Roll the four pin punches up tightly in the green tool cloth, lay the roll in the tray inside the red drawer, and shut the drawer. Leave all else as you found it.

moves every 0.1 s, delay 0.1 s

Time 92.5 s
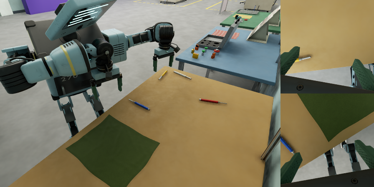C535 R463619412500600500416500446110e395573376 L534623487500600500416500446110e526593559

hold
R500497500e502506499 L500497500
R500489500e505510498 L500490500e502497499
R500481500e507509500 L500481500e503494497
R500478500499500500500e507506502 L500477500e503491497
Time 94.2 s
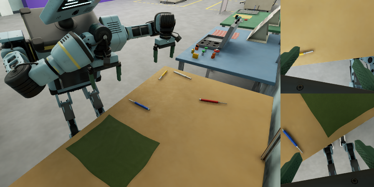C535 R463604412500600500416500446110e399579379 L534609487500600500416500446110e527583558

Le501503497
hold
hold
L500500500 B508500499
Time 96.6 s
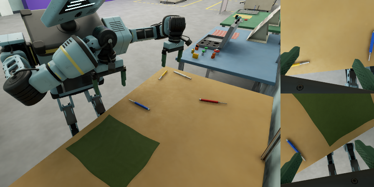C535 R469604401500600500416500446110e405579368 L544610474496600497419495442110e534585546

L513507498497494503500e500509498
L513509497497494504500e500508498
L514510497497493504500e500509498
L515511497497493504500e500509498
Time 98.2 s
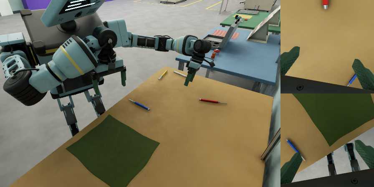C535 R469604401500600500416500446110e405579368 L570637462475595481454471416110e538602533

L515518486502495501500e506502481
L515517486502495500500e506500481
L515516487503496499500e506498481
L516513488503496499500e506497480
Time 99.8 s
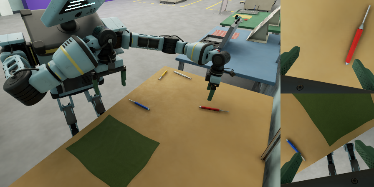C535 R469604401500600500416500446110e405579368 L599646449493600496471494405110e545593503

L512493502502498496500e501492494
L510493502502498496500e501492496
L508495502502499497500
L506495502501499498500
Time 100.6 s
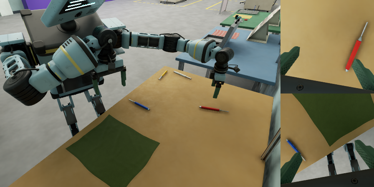C535 R469604401500600500416500446110e405579368 L604642450500600500474500403110e546589500

L500500500
L499500499500500500460
L497504490500501500460
L493510475500501500460
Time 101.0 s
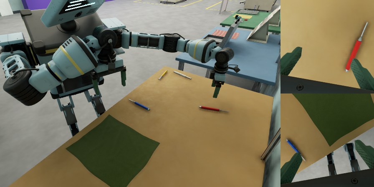C535 R469604401500600500416500446110e405579368 L605642450500600500474500403102e546589499

L490514464500501500460
L489515461500501500463
L490515467
L493516477
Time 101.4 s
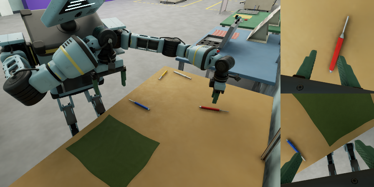C535 R469604401500600500416500446110e405579368 L600648434500600500472500404037e544591489

L497516488
L499515495
L500515499500501499500
L500515501
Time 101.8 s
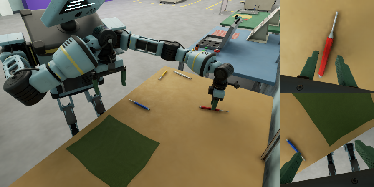C535 R469604401500600500416500446110e405579368 L599655430500600500473500404036e542594482

L500511500
L500504500
hold
hold
L500501500
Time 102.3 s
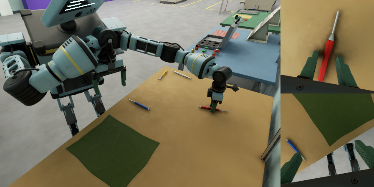C535 R469604401500600500416500446110e405579368 L599658430500600500472500404036e542596482

L500503500
L500506500
hold
hold
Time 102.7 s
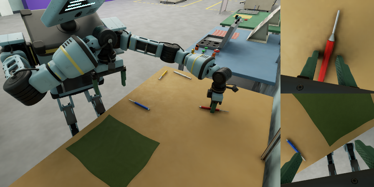C535 R469604401500600500416500446110e405579368 L599659430500600500472500404036e542597482

hold
L500501500500500500490
L500499500500500500464
hold
hold
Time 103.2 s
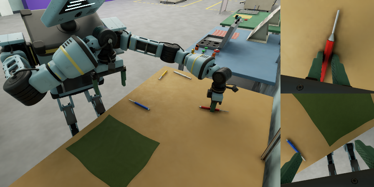C535 R469604401500600500416500446110e405579368 L599659430500600500472500404014e542597482

hold
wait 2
L500486500
L500473500
L500467500e504482504
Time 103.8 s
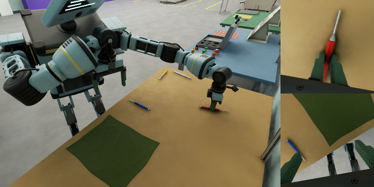C535 R469604401500600500416500446110e405579368 L599657430500600500472500404013e542596483

L500470500
L500481500
hold
L500500500
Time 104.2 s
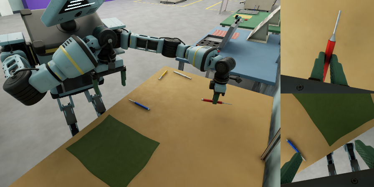C535 R469604401500600500416500446110e405579368 L599645430500600500472500404013e543590484

hold
hold
B500496505
B502490513
B504483522
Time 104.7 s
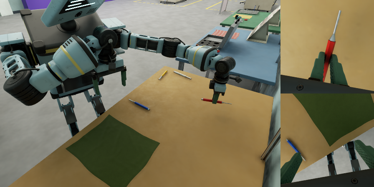C535 R469604401500600500416500445110e405579368 L599646431500600500473500404013e543590484

B505476530
B506471536
B507468541
B507467543
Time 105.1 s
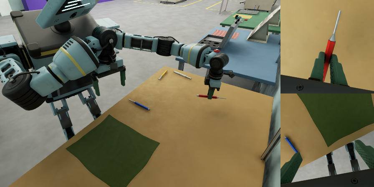C535 R469604400500600500422500438110e408579362 L595646442500600500482500402013e536590490

B507466544
B507468541
B506472536
B505477530
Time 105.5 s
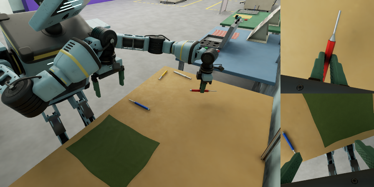C535 R468604399500600500430500428110e414579353 L588645457501600500494500400013e524590496

B504483522
B502490514
hold
hold
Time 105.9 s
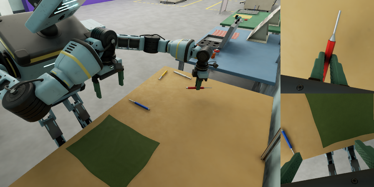C535 R469604398500600500434500424110e417579349 L585645463501600500500500400013e517590499

hold
hold
hold
hold
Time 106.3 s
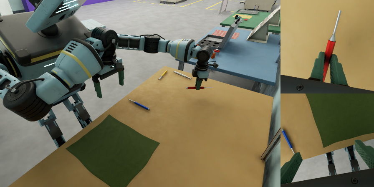C535 R469604399500600500434500425110e417579349 L585646464500600500500500400013e517590500

hold
R489505491500492500460e489497486 L485500489500508500500
R478510482500483500460e477492473 L469500478500516500500
R472513476500479500460e469488468 L459499473500520500500
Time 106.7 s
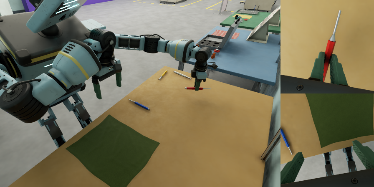C535 R466606396500600500441500420095e415578347 L581646460501600500492500400013e516590502

R468515474500476500460e463484467 L454498469500523501500
R466517471500474500460e457484466 L449501466500525501500
R464518469500473500472e456487470 L446502465500526501500
R463517469500472500500e456499473 L446500464500527501500
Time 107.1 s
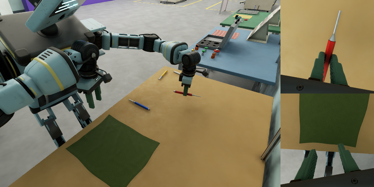C535 R452612384500600500473500404037e400573333 L561646447501600500459500409013e515591510

R463517470500472501500 L446499464500527501500
R464518470500472501500 L446500464500527501500
R465518470500472500500 L447501464500527501500
R464517469499472500500 L447500464500527501500
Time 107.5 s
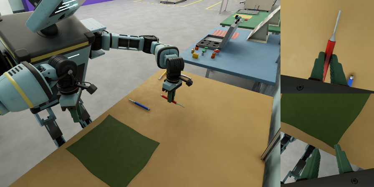C535 R436620371500600501515501401031e381576322 L538646432501600500427500432013e515593507

R463517469499472501500 L446500464500527501500e502503475
R464517470499472501500 L447500464500526500500e502501470
R464518470500472500500e446508495 L447500464500526500500e500502466
R464518469500472500500e444506499 L447500464500527501500e498504462
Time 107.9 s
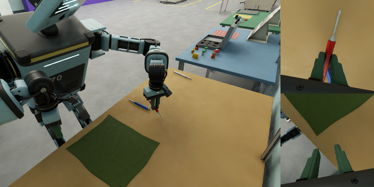C535 R421627358500600500554500416031e359582317 L515646417501600500406501466013e516595496

R464517470500472500500 L447500465500527501500e496504459
R468516474500475501500 L447500465500526500500e493504457
R482508485499486501500 L448499465499526500500e490503454
R495502495499495500500 L447500464500527501500e487501453
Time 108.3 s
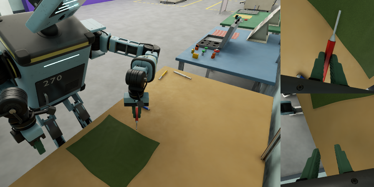C535 R407634346500600501580500440031e336584318 L492646402500600500400500505013e514597479

L448502465500526501500
L448499464499526500500
L447500465500526500500
L453500470500523500500
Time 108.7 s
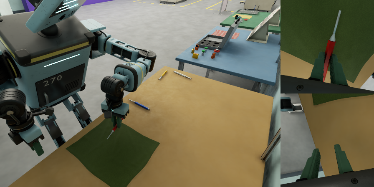C535 R406634346500600500582500442031e334584318 L469647387500600500410500544013e507597458

L473500483500514500500
L492500495
L501500500
hold
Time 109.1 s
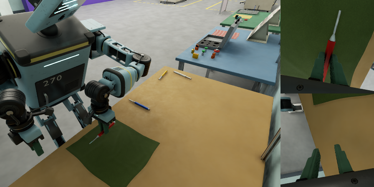C535 R406634346500600500581500442031e334584318 L459647381500600500419500559013e500598446

hold
L499509501
L498518502
L498522503e499509502
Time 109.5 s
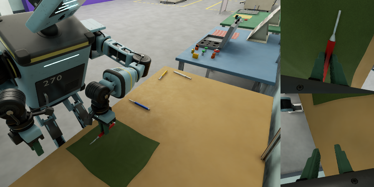C535 R406634346500600500581500442031e334584318 L459649381500600500419500558013e500598447

L498521502e499507502
L499517501
L499513500500500500510
L500507500500500500504
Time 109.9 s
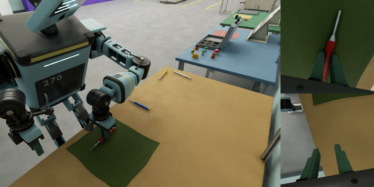C535 R406634346500600500581500442031e334584318 L458657382500600500419500558014e499602447

hold
hold
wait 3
L501477503
L505456508500500500519
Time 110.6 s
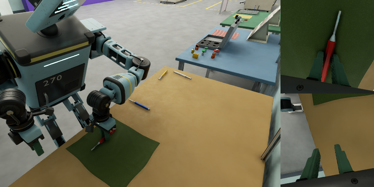C535 R406634346500600500581500442031e334584318 L458659382500600500419500558017e499603447

L515461526
L525480545500499500500
L532493555e529495556
L533499558e525496562
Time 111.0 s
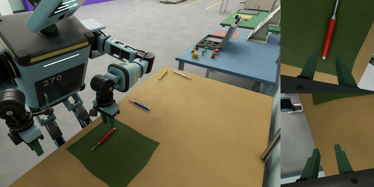C535 R406634346500600500581500442031e334584318 L464645392500600500418500558036e506597457

L533501559501499500500e520497566
L533501559e514496569
L533502559501499501500e508495571
L533501558
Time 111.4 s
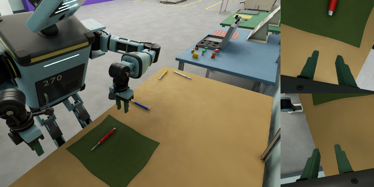C535 R406634346500600500581500442031e334584318 L479644417500600500418500557036e515595485

L533501558500499500500
L533500559
L533500559501499500500
L533500558501499500500
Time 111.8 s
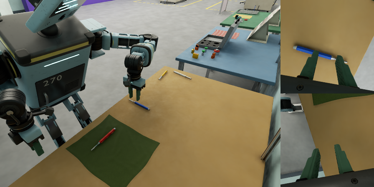C535 R407634346500600500581500442031e334584318 L493645442500600499417500556036e513592517

L533501558
L533501558500499499500
L533500559
L533500559501499500500
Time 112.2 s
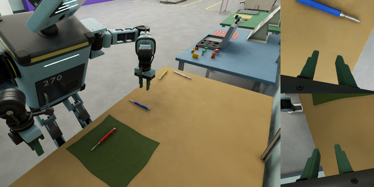C535 R407634346500600500581500442031e334584318 L507645467500600499416500555036e501586544

L533500559501499500500
L533500558501499500500e469488529
L533500558e473492521
L533501558500499500500e476492517
